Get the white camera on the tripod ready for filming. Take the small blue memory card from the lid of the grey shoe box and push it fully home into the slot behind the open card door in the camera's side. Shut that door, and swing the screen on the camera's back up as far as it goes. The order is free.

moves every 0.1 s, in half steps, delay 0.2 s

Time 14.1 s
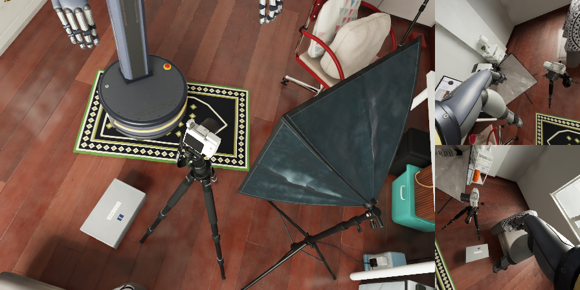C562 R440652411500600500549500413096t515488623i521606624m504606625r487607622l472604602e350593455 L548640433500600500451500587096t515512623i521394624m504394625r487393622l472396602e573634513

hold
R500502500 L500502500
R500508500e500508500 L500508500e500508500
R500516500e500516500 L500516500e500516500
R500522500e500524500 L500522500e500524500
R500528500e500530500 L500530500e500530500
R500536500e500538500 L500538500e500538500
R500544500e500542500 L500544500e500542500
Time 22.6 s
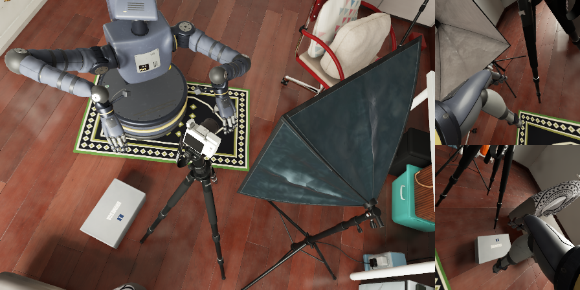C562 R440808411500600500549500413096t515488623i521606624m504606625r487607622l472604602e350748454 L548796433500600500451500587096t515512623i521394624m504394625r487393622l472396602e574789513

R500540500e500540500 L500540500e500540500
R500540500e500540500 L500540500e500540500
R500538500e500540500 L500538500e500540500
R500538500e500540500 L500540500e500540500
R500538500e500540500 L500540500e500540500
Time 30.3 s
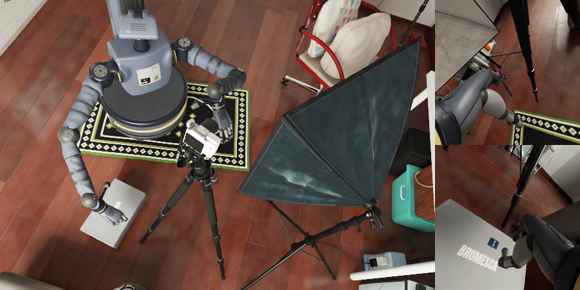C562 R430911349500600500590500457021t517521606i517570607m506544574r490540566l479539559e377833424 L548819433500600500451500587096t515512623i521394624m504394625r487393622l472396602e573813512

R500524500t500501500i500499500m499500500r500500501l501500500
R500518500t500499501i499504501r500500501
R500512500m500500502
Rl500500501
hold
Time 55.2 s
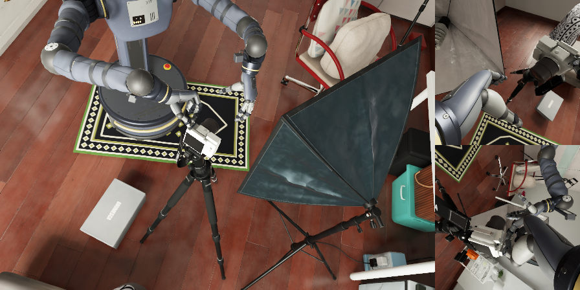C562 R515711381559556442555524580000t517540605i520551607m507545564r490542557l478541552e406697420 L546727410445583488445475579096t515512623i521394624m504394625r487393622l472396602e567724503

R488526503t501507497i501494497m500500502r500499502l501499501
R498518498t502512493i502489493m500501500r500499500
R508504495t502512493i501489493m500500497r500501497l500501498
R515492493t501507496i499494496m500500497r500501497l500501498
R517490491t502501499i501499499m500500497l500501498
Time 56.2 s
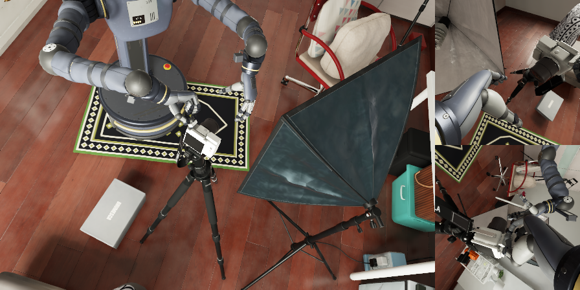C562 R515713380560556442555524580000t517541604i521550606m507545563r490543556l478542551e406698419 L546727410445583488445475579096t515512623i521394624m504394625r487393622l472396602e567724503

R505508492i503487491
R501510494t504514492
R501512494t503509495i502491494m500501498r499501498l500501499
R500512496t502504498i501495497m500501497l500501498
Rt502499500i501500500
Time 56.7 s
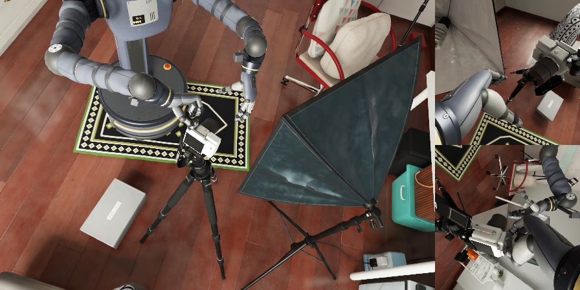C562 R517713379560556442555524580000t516541605i519550607m507545563r490543556l478542551e410698419 L546727410445583488445475580096t515512623i521394624m504394625r487393622l472396602e567724503

Rm500499502r500500501l501499501
Rt502499500m500498505r500499504l501498503
R498510496t501499501i500501501m500499505r500499502l501499502
R498506498t501491511i499509510m500499505r500499502l500499501
R496498502t497470520i497534520m500500506r500498506l501499505
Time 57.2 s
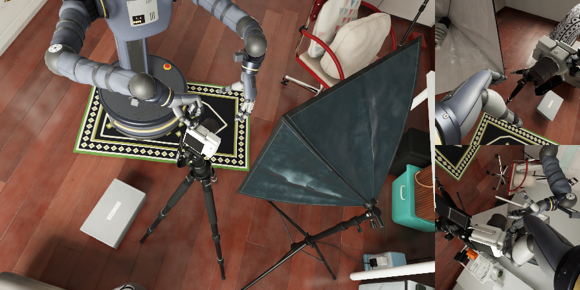C562 R517713379560555442556524580000t517540605i520550607m507544564r490543556l478541551e410699419 L546727410445583488445475580096t515512623i521394624m504394625r487393622l472396602e567724503

R494486503t497458518i495551517m500500506r500499505l501498507
R492480503502496502500t499461509i496550511m500500506r500499504
R482480496502488502500t500477500i498532497m500500505r500500502l500499504
R462472493502484502500t500490498i499509498r500500502
R445472487504480504500t500497499i500501500r500500502
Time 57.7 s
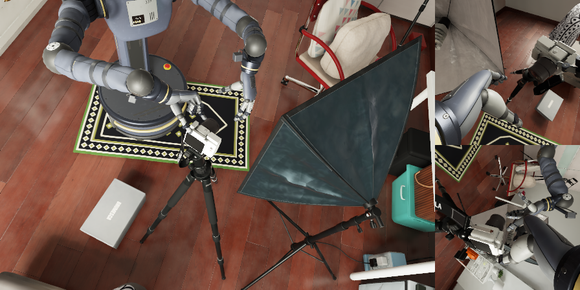C562 R516710379560556443554524580055t514500626i516596626m507544571r490541562l479539557e409697420 L546727410445583488445475580096t515512623i521394624m504394625r487393622l472396602e567724503

R443474485504478504500i500499500r500500502
R449480483506478503500r500500502
R457484484508482501500t500501500
R471494489516490497500r500499501
R485502493527498492500
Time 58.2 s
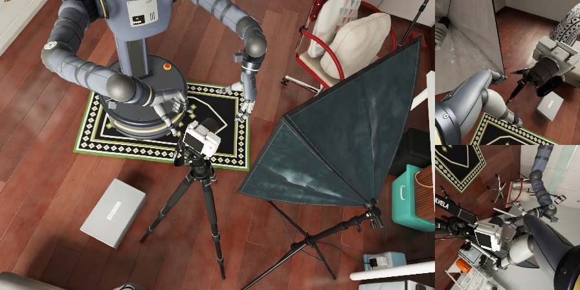C562 R502703376568560458536521591066t515491624i515599626m507544574r490541565l478539559e409696420 L546727410445583488445475579096t515512623i521394624m504394625r487393622l472396602e567724503

R495512492531504489500
R499514492533506487500
R499514494533506487500
R499512494533506487500
R499514492533506487500
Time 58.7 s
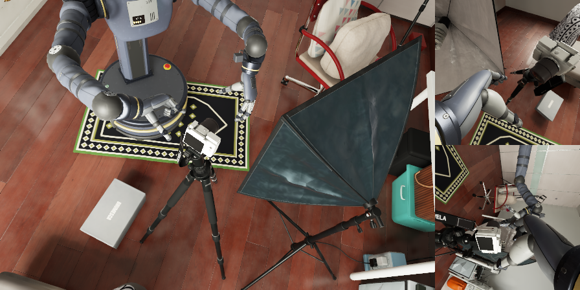C562 R499705374573562473537497593064t515492624i515598626m507544574r490540566l478539559e411700419 L546727410445583488445475579096t515512623i521394624m504394625r487393622l472396602e567724503

R499514492533506487500
R497514494531506487500
R497514494531506487500
R497512494533506487500
R499514494533506487500
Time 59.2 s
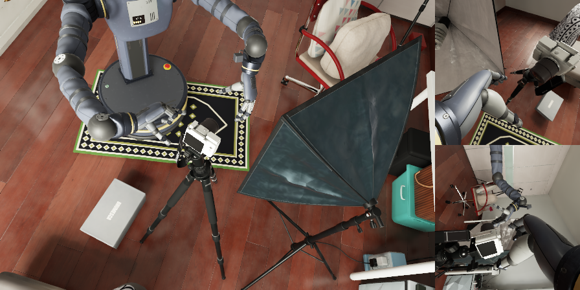C562 R499709373580559489539462584064t515492624i515598626m507544574r490540566l478539559e412709418 L546727410445583488445475579096t515512623i521394624m504394625r487393622l472396602e567724503

R499516494533506487500
R497516494533506487500
R497514494533506487500
R499514494531506487500
R499514494531506487500
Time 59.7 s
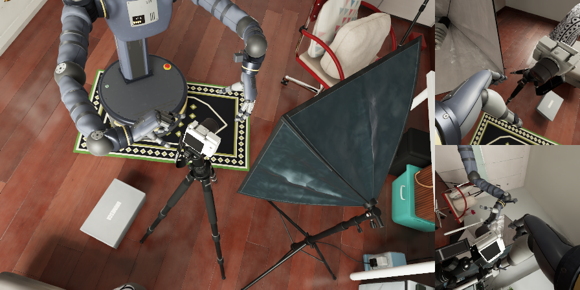C562 R499712371586550502537433564064t515492624i515598626m507544574r490540566l478539559e411718418 L546727410445583488445475579096t515512623i521394624m504394625r487393622l472396602e567724503

R498514496533504487500
R498516496533504487500
R499516494533506487500
R499516494533506487500
R498514496531506487500e479534506
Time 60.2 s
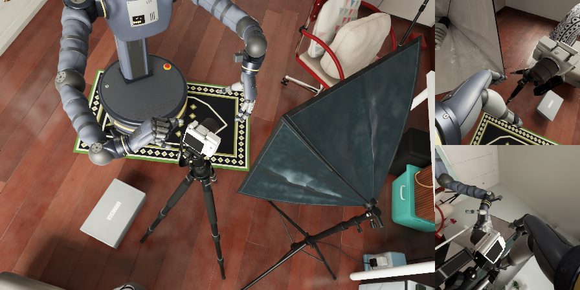C562 R498716370592538512531413538064t515492624i515598626m507544574r490540566l478539559e408729418 L546727410445583488445475579096t515512623i521394624m504394625r487393622l472396602e567724503

R504514498525506490500
R512514499519504494500
R524510502510502495500
R532508505
R526506504
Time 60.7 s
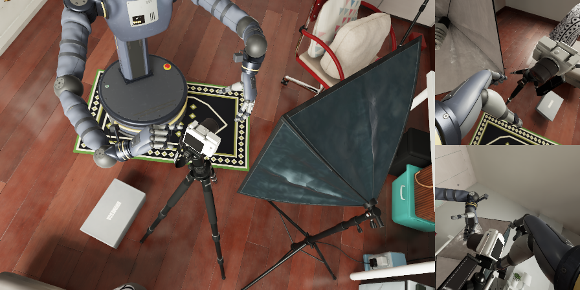C562 R500719369595526515524404515064t515492624i515598626m507544574r490540566l478539559e406736420 L546727410445583488445475579096t515512623i521394624m504394625r487393622l472396602e567724503

R518504504
R510502503
hold
hold
hold
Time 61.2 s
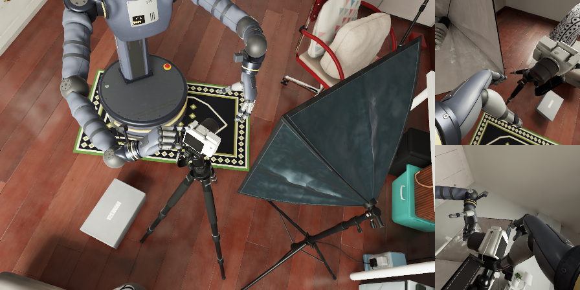C562 R505721370596525515523404514064t515492624i515598626m507544574r490540566l478539559e410736420 L546727410445583488445475579096t515512623i521394624m504394625r487393622l472396602e567724503

R504500500
R508502501
R514504503498498500500
R516504503
R518504504
R518504504
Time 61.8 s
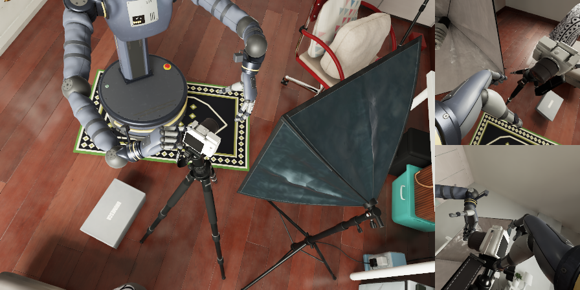C562 R508721371596525515523404515064t515492624i515598626m507544574r490540566l478539559e413736420 L546727410445583488445475579096t515512623i521394624m504394625r487393622l472396602e567724503

R514504503
R510502503498500500500
hold
R502500500
hold
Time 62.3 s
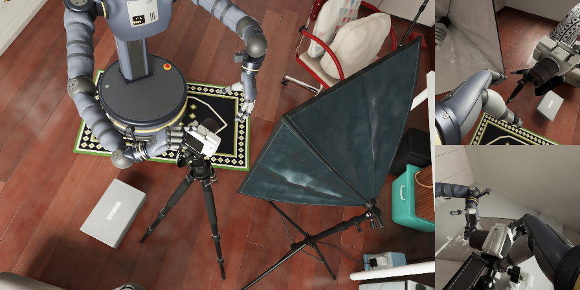C562 R511722372596525515523404516064t515492624i515598626m507544574r490540566l478539559e416736420 L546727410445583488445475579096t515512623i521394624m504394625r487393622l472396602e567724503

hold
Rt500506500i500500499
Rt500507500i500499499
hold
Rt500506500i500505498
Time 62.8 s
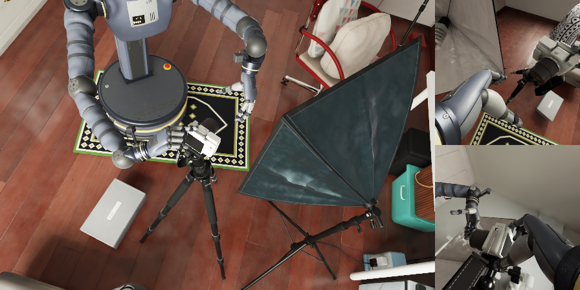C562 R511722372596525515523404516058t515497624i515595627m507544574r490540566l478539559e416735420 L546727410445583488445475579096t515512623i521394624m504394625r487393622l472396602e567724503

Rt500506499i500507498
Rt500507496
Rt500507493
Rt500510498i500498500
R500496502t500522502i500480502m500500497r500501498l501501498
Rt502536499i502462500r500500497
Rt502543494i502459498m500500497l501500497
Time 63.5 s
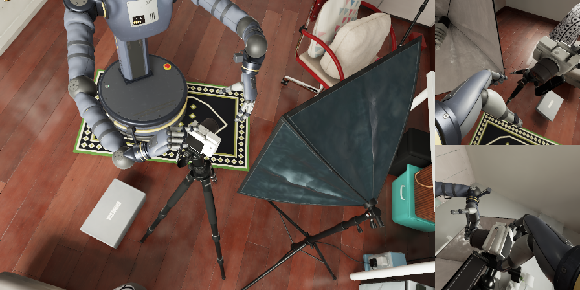C562 R511723371595525515523404516049t516506621i515596626m507544574r490540566l478539559e416736420 L546727409445583488445475579096t515512623i521394624m504394625r487393622l472396602e567724503

R502500502496500504500t503546491i502465498m500500497r500500497l500500498
R502502500492500505500t503549490i502468498m500500497r500500497l500500498
R500502498490500505500t503548490i503467498m500500497l500500498
R500500498489500507500t502545491i504467498m500500497r500500497l501501498
R500498498489500509500
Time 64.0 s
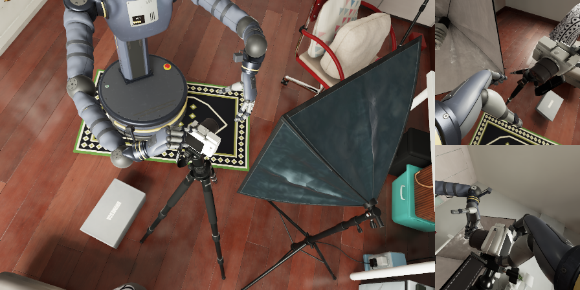C562 R511722371595528514525405519047t517504624i514589628m507544569r490540561l479540556e416734420 L546727410445583488445475579096t515512623i521394624m504394625r487393622l472396602e567724503

R498498496489500509500t499545491i504466498m500500497r500501497l500501498
R498498496485500511500t498546490i504466498m500500497l500500498
R500496498483500513500t499547489i503465497r500501498l500500498
R498496496481500514500t500546490m500501497r500501498l500501498
R499494494476500516500
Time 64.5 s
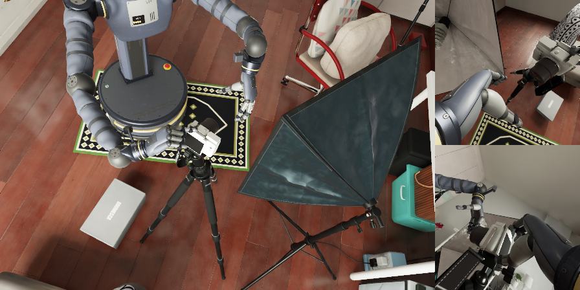C562 R510721370593535511531409528047t517504624i515589628m507544565r490541558l479541553e416730419 L546727410445583488445475579096t515512623i521394624m504394625r487393622l472396602e567724503

R497488494475500516500
R495486493472500518500t499543490i502463497r499501499
R495486493472500518500
R497486494472500518500
R496486496475500516500
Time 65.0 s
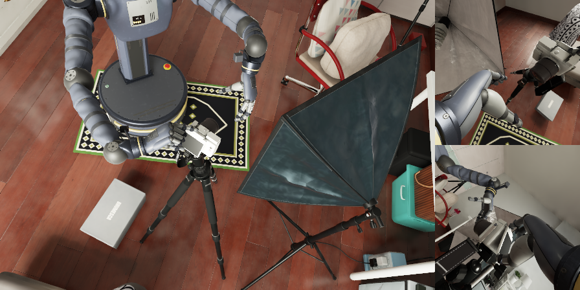C562 R509721369586550502544423546046t517507624i516591628m507545562r490542556l478542551e416722418 L546727410445583488445475579096t515512623i521394624m504394625r487393622l472396602e567724503

R498488496479500514500
R498492498485500509500
R500494498
hold
hold
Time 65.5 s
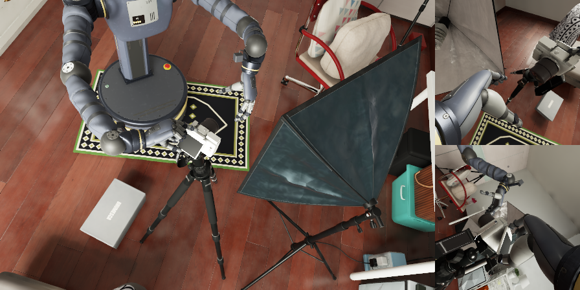C562 R508719367579561490554440560046t516508624i516592627m507545562r490542556l478542551e416715418 L546727410445583488445475580096t515512623i521394624m504394625r487393622l472396602e567724503

Rt499532495i501470500r500501500
Rt499511500i500490501r500501500
R500498500t500499500i500501500r500499500
Rt500497500i500501500r500499500
Rt500497500i500502499
Rt499497500i500503499
hold
Ri500504499
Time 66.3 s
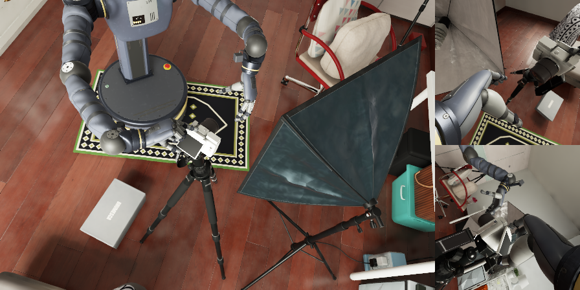C562 R508718367579561490553441560051t516503624i516594627m507545562r490542556l478542551e416714418 L546727410445583488445475579096t515512623i521394624m504394625r487393622l472396602e567724503

Ri500505499
Ri500505499
R500500500t500498501m500500501
Rt500492500i499502499m500499505r500498503l500499501
Rt500492500m500499506r500499506l501498505
Rt500493500m500500506r500499505l500498504
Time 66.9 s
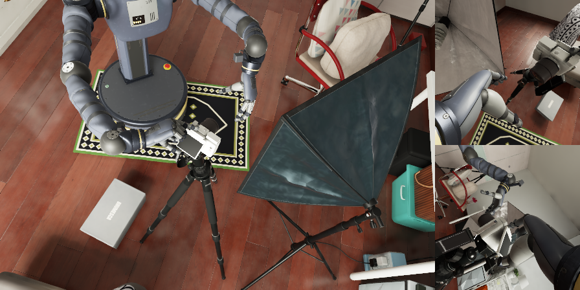C562 R508718367579561490553441560057t516500625i516598626m507545564r490541556l478541551e416714418 L546727410445583488445475579096t515512623i521394624m504394625r487393622l472396602e567724503

Ri499504499m500500506
Rm500499505r500500502l501498503
Rr500500502l501499503
Rm500500502r500500502
R500500500502500498500i500501500r500500502
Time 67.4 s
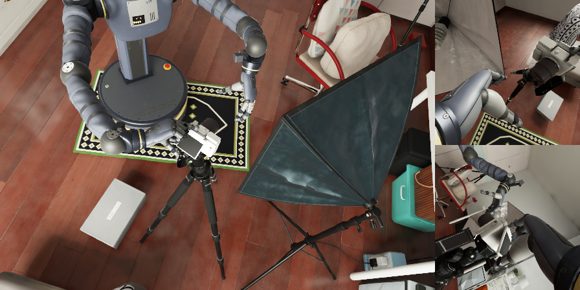C562 R508718367579561490553441560064t516493625i515599626m507544572r490540562l479538556e416714418 L546727410445583488445475579096t515512623i521394624m504394625r487393622l472396602e567724503

R498500502505500492500r500500502l500500501
R496500504510500483500r500500502l500500501
R494502501512500475500
R494502503515498469500r500500501l500501501
R494500503519498470500
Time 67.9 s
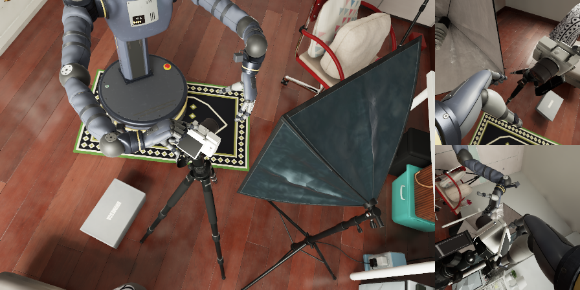C562 R508718367584554493548433557064t516493625i515600626m507544574r490540565l478538559e415717418 L546727410445583488445475579096t515512623i521394624m504394625r487393622l472396602e567724503

R494498503521500472500
R496494502524502474500
R498490500528500476500
R498486498530500479500
R500484498528500480500
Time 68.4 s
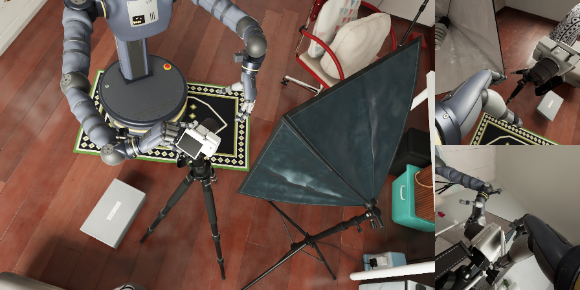C562 R507717368595531501528413541064t515493624i515600626m507544574r490540566l478539559e412729419 L546727410445583488445475579096t515512623i521394624m504394625r487393622l472396602e567724503

R496474496517500485500t500502500
R493464491509498493500t500504501
R491454489t500506502
R493452489t501506502
R497450494498500502500t502507502
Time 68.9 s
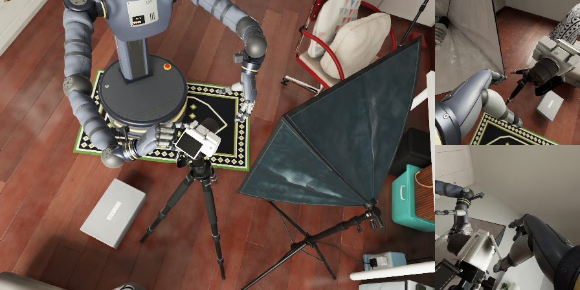C562 R505710366598518506516405525068t513489623i515599626m507544574r490540566l478539559e413732419 L546727409445583488445475579096t515512623i521394624m504394625r487393622l472396602e567724503

R502450500493500505500t503507502
R507450511487500509500
R513450517483500511500t503504501
R516456522481500512500t502502501
R518460528481500512500t502501500
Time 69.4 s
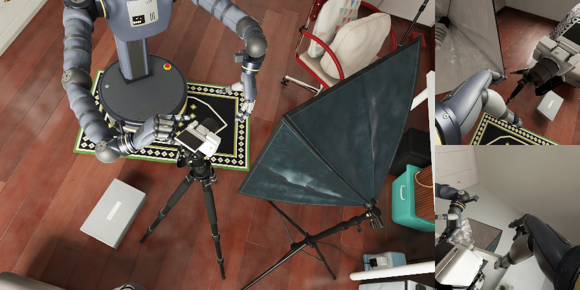C562 R505698365597523505520407531062t514495625i515600626m507544574r490540566l478539559e415723418 L546727410445583488445475579096t515512623i521394624m504394625r487393622l472396602e567724503

R519466532481502512500t501500500
R523470534483502513500
R525476536483500513500t499500500
R527482539483500513500t499500500
R527488540483500511500t499500500
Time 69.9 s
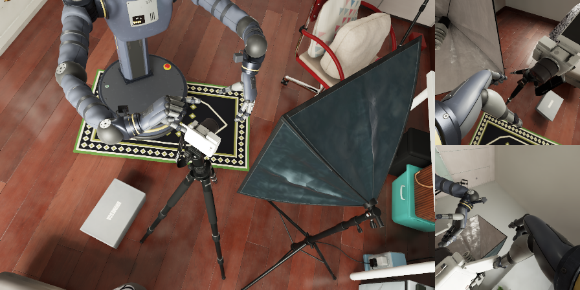C562 R511688374593536499532418548063t517494625i515599626m507544574r490540566l478539559e412714418 L546727410445583488445475579096t515512623i521394624m504394625r487393622l472396602e567724503

R527492540485500509500t499500500
R525498536489500509500
R521504530491500507500
R514504523
R511504517t500501500
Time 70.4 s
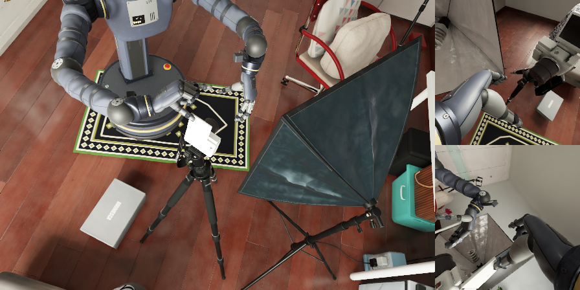C562 R517687384590543494539428557064t515492624i515600626m507544574r490540566l478539559e410710418 L546727410445583488445475580096t515512623i521394624m504394625r487393622l472396602e567724503

R507504513
R507504509
R505502507
Rt504503501
hold
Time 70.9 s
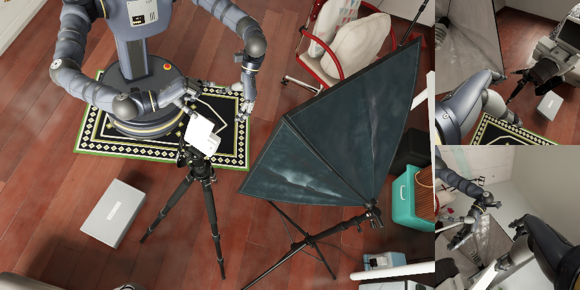C562 R519688386590544493539429558066t512491623i515599626m507544574r490540566l478539559e409711418 L546727409445583488445475580096t515512623i521394624m504394625r487393622l472396602e567724503

Rt505504502
Rt506500500i500505498
R500500502t507498500i501506498 L500500504
R494498497t507498500i500506498 L499500508
R485494493t507498500 L501500516
R473488490 L500500522
R457484486t501500500 L498502526
R443486483t497500500 L498502528
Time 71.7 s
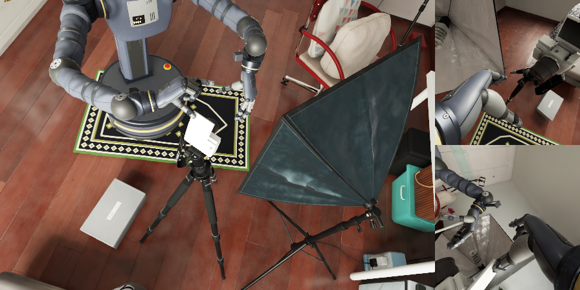C562 R517687386590544493539429558071t518488623i515604624m507544574r490540566l478539559e408711418 L546727412445583488445475579096t515512623i521394624m504394625r487393622l472396602e568725506

R427486484e450492502 L498500528
R415488486t497500500 L500500528
R413488488 L497500530
R421492489 L497500530
R442494493 L498502526
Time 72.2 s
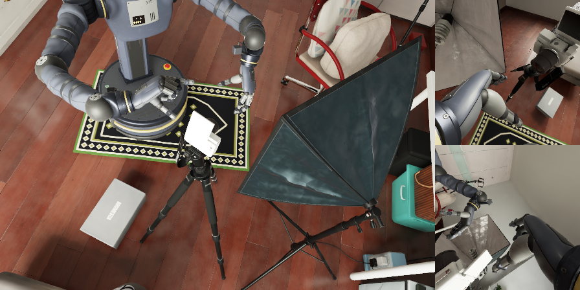C562 R498684381590543493539428558071t516488623i515604624m507544574r490540566l478539559e394710418 L546728419445583488445475579096t515512623i521394624m504394625r487393622l472396602e572728511

R466496495 L500502522e511500517
R486498499 L501500516e509498515
L501500510
L499500506
hold
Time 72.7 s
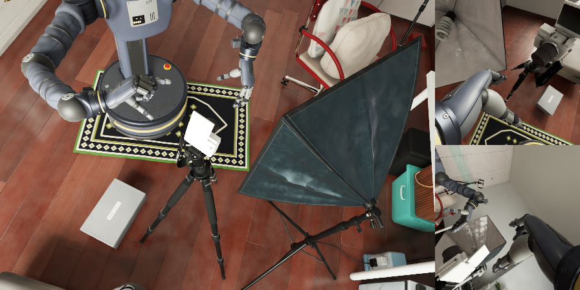C562 R487682380590543493539428558071t516488623i515604624m507544574r490540566l478539559e388710419 L545728425445583488445475579096t515512623i521394624m504394625r487393622l472396602e574728516

hold
hold
hold
hold
hold
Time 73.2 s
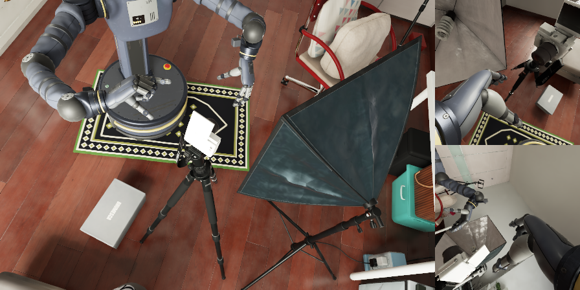C562 R487682380590543493539428558071t516488623i515604624m507544574r490540566l478539559e389710419 L545728426445583488445475579096t515512623i521394624m504394625r487393622l472396602e574729516

hold
hold
hold
hold
hold
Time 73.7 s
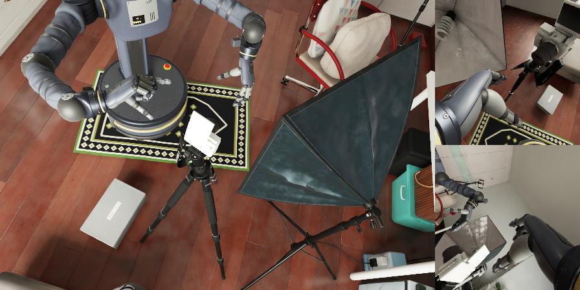C562 R487682380590543493539428558071t516488623i515604624m507544574r490540566l478539559e389710419 L545728426445583488445475579096t515512623i521394624m504394625r487393622l472396602e574728516

done
